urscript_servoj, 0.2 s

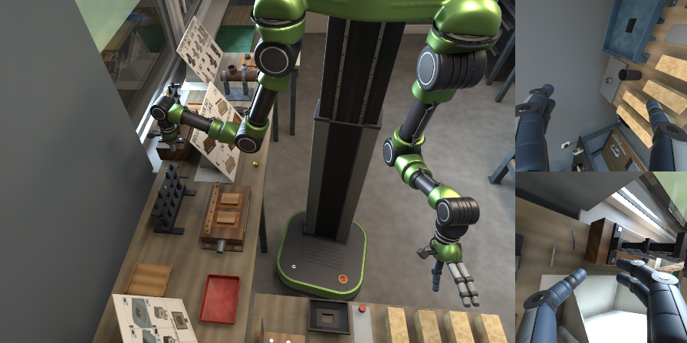R joints 88 11 98 8 -109 61, 52 -720 211, -43 -37 -83, -72 -42 56, 42, tips 0 -30 146, 12 30 147, -12 29 147. L joints 21 -15 131 4 -100 3, 469 358 275, 78 28 -56, -50 -27 -83, 126, tips 0 75 145, 12 -74 147, -12 -74 147. Torso joints 772. Base. Camera 915 0 1214, -60 -23 -77, -29 96 -6
servoj([1.5345, 0.2003, 1.7176, 0.1391, -1.9001, 1.0626]) # right
rq_move(169) # right
set_thumb([0.000, -0.030, 0.146]) # right
set_index([0.012, 0.030, 0.147]) # right
set_middle([-0.012, 0.029, 0.147]) # right
servoj([0.3641, -0.2541, 2.2800, 0.0628, -1.7453, 0.0543]) # left
rq_move(0) # left
set_thumb([0.000, 0.075, 0.145]) # left
set_index([0.012, -0.074, 0.147]) # left
set_middle([-0.012, -0.074, 0.147]) # left
set_torso([0.772])
set_base([0.000, 0.000, 0.0000])

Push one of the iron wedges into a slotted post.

servoj([1.5977, 0.3414, 1.4025, 0.3165, -1.8487, 1.2476]) # right
rq_move(170) # right
set_middle([-0.012, 0.028, 0.147]) # right
servoj([0.3641, -0.2535, 2.2791, 0.0623, -1.7452, 0.0553]) # left
set_base([0.000, 0.000, 0.0002])
